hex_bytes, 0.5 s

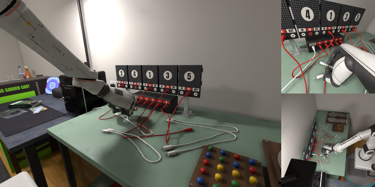R -106 292 674, -7 88 46, 99 -1 17, 3, tips 24 49 154, 26 85 157, 9 62 105, -14 57 94, -30 55 85. Base. Camera 1097, -2 28 96, 100 6 0

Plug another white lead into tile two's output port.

8E58D58F279E8D88C2FA2800800800800800800800800800800800800800800800800800800
